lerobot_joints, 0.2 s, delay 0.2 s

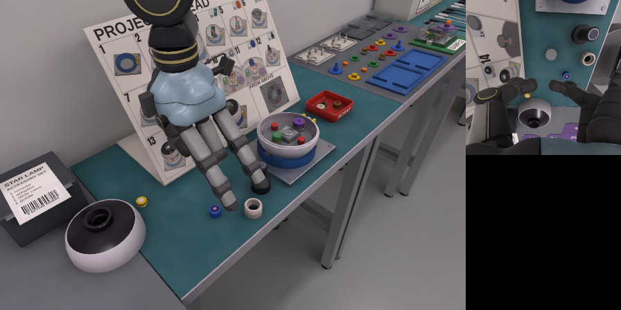R joints 70 66 76 113 -73 69 -135, 628 -194 79, 0 -1 -100, -99 15 0, 20, tips 0 -23 158, 30 125 156, 0 20 160, -30 125 157. Torso joints 478. Camera 313 73 439, 49 -57 -66, -78 -62 -4
{"j1.pos": 70.0, "j2.pos": 66.0, "j3.pos": 76.0, "j4.pos": 113.2, "j5.pos": -72.6, "j6.pos": 69.1, "j7.pos": -134.6, "grip.pos": 13, "thumb_x.pos": 0.0, "thumb_y.pos": -22.9, "thumb_z.pos": 157.5, "index_x.pos": 30.3, "index_y.pos": 125.2, "index_z.pos": 156.5, "middle_x.pos": 0.0, "middle_y.pos": 20.1, "middle_z.pos": 160.1, "ring_x.pos": -30.3, "ring_y.pos": 124.9, "ring_z.pos": 156.7, "t1.pos": 478.1}

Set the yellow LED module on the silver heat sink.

{"j1.pos": 59.3, "j2.pos": 69.1, "j3.pos": 73.9, "j4.pos": 108.3, "j5.pos": -74.4, "j6.pos": 69.5, "j7.pos": -134.4, "grip.pos": 13, "thumb_x.pos": 0.0, "thumb_y.pos": -23.1, "thumb_z.pos": 157.4, "index_x.pos": 30.3, "index_y.pos": 125.6, "index_z.pos": 156.7, "middle_x.pos": 0.0, "middle_y.pos": 20.4, "middle_z.pos": 160.3, "ring_x.pos": -30.3, "ring_y.pos": 124.9, "ring_z.pos": 156.3, "t1.pos": 477.4}
